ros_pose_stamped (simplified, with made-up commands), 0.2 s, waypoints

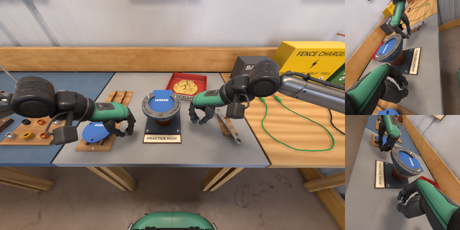R 452 -94 55, 1 1 -100, 58 81 1, 5, tips 15 35 124, 24 57 126, 6 54 125, -10 40 64, -21 39 57. L 407 158 46, 1 0 -100, -63 78 -1, 6, tips 15 -34 125, 24 -56 126, 7 -55 125, -10 -40 62, -21 -39 56. Base. Head 0 34. Camera 183 0 371, 68 0 -73, 0 -100 0
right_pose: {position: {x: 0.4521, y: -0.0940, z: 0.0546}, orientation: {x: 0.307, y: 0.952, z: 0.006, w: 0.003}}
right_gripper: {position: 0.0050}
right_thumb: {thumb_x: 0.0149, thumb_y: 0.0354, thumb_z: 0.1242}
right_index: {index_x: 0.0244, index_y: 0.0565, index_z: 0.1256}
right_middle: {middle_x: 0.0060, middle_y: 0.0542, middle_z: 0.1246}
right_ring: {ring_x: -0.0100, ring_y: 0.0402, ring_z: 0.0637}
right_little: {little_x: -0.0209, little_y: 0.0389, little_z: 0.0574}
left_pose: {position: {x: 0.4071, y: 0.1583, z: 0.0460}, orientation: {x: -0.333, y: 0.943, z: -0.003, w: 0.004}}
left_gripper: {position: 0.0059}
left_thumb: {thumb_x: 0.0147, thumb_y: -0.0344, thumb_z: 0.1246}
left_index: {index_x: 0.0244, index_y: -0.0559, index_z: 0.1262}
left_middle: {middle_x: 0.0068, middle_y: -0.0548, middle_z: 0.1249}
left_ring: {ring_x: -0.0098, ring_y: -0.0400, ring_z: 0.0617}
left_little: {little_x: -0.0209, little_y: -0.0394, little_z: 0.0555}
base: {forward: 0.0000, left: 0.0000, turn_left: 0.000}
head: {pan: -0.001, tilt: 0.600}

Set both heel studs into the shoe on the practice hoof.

right_pose: {position: {x: 0.4678, y: -0.0886, z: 0.1233}, orientation: {x: 0.162, y: 0.987, z: 0.006, w: 0.002}}
right_gripper: {position: 0.0000}
right_thumb: {thumb_x: 0.0159, thumb_y: 0.0436, thumb_z: 0.1218}
right_index: {index_x: 0.0231, index_y: 0.0509, index_z: 0.1236}
right_middle: {middle_x: 0.0060, middle_y: 0.0505, middle_z: 0.1230}
right_ring: {ring_x: -0.0099, ring_y: 0.0402, ring_z: 0.0590}
right_little: {little_x: -0.0199, little_y: 0.0389, little_z: 0.0544}
left_pose: {position: {x: 0.4450, y: 0.1580, z: 0.1144}, orientation: {x: -0.416, y: 0.910, z: -0.003, w: 0.005}}
left_gripper: {position: 0.0000}
left_thumb: {thumb_x: 0.0156, thumb_y: -0.0423, thumb_z: 0.1226}
left_index: {index_x: 0.0224, index_y: -0.0499, index_z: 0.1242}
left_middle: {middle_x: 0.0065, middle_y: -0.0527, middle_z: 0.1242}
left_ring: {ring_x: -0.0098, ring_y: -0.0400, ring_z: 0.0587}
left_little: {little_x: -0.0209, little_y: -0.0388, little_z: 0.0542}
base: {forward: -0.0004, left: 0.0000, turn_left: 0.000}
head: {pan: 0.009, tilt: 0.609}
